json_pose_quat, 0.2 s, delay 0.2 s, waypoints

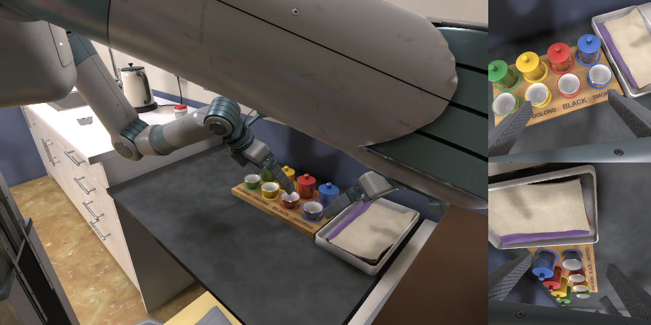R 650 -181 913, 0 60 -80, -100 0 0, 128. L 540 8 922, 56 8 -83, 16 -99 1, 128. Base. Camera 187 -599 1331, 36 82 -45, 91 -42 -4
{"right": {"position": [0.650, -0.181, 0.913], "rotation": [0.224, -0.672, 0.669, 0.223], "gripper": 0.128}, "left": {"position": [0.540, 0.008, 0.922], "rotation": [0.021, -0.953, -0.075, -0.293], "gripper": 0.128}, "base": [0.000, 0.000, 0.000]}

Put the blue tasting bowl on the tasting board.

{"right": {"rotation": [0.223, -0.675, 0.667, 0.223]}, "left": {"position": [0.478, 0.048, 0.952], "rotation": [0.027, -0.955, -0.086, -0.282]}}
